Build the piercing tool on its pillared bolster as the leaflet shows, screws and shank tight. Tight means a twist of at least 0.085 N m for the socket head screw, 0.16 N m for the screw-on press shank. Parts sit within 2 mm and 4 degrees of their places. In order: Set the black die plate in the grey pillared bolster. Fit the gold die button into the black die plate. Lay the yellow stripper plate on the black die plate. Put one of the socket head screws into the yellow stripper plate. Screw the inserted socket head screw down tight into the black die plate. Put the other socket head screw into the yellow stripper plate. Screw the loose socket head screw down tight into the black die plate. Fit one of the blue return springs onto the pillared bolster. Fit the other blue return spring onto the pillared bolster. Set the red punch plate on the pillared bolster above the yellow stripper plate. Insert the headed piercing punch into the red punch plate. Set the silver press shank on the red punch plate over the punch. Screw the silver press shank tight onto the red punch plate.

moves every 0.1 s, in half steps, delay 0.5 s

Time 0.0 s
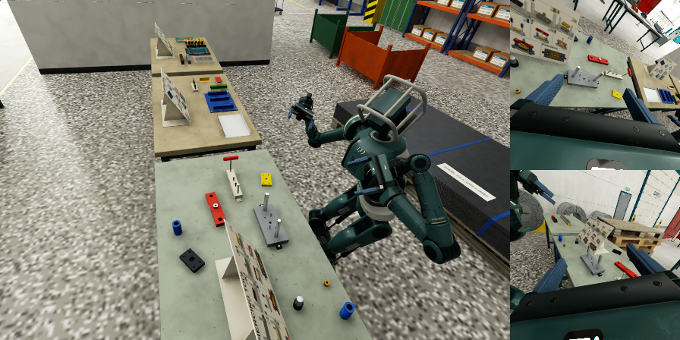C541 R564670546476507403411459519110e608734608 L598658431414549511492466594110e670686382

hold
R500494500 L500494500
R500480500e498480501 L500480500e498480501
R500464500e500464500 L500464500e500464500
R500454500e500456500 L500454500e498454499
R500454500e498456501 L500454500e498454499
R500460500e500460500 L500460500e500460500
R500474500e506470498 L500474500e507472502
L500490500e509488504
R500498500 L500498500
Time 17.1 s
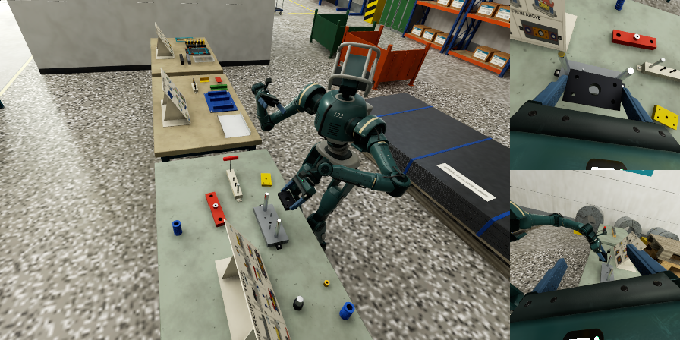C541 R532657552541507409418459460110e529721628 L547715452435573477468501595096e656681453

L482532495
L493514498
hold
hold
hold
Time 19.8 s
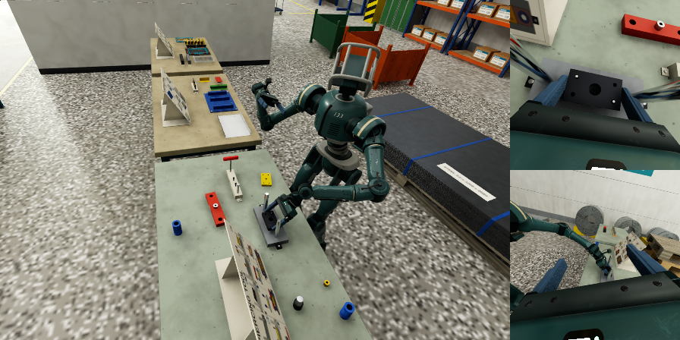C541 R532657552541507409418459460110e528721628 L532744446434572477468500595096e642693456

hold
L500498500
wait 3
L500496500
hold
hold
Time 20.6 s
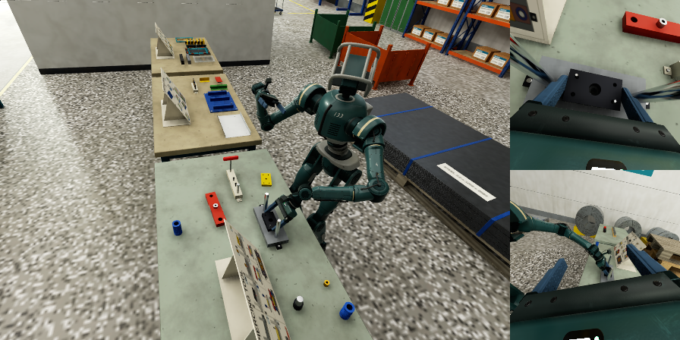C541 R532657552541507409418459460110e529721628 L532745446434572477468501595096e642694456

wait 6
L500500500500500500510
L500500500500500500508
hold
L502504501
L505492503
L511472503
L527458492500496500460
L556460469500486500460
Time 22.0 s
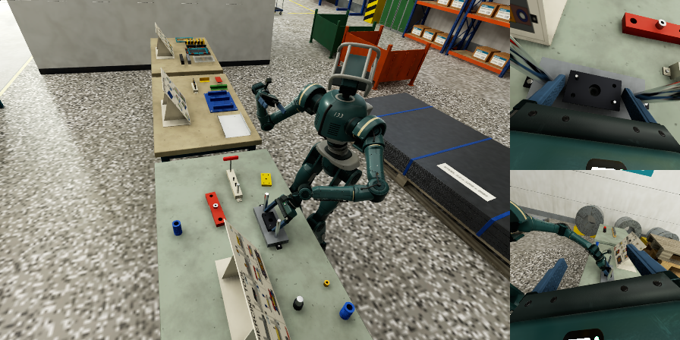C541 R532657552541507409418459460110e528721628 L532745446434572477468501595104e642693456

L574472445500478500460
L573486427500472500460
L567494416502470499465
L564500413501468498500e539482499
L566500410499468498500
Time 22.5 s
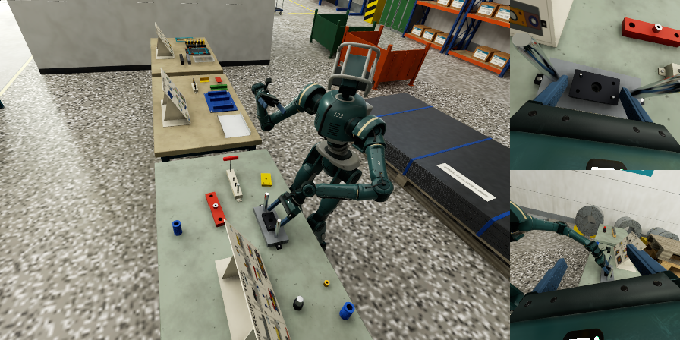C541 R532657552541507409418459460110e528721628 L537739445435572476466501594091e645691455

L564500411500468500500
L564500411502468499500
L566500410501468498500
L566500410499468498500
L564500413500468500500
